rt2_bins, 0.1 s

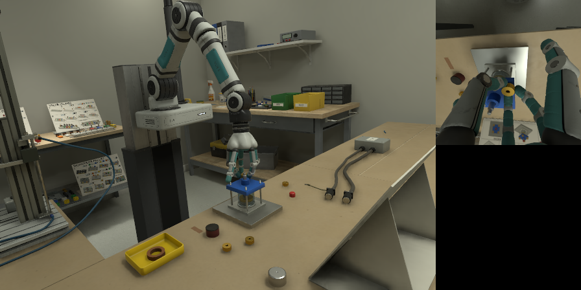R 577 -77 114, 11 -13 -98, 89 46 4, 20, tips 0 -16 145, 89 -29 145, 12 13 147, -12 16 147, -98 -32 141. Camera 1165 -801 465, -68 70 -25, 73 68 -8

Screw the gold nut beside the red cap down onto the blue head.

0 128 128 128 134 123 89 247 128 128 128 128 128 128 127 128 128 128 128 128 128 128 128
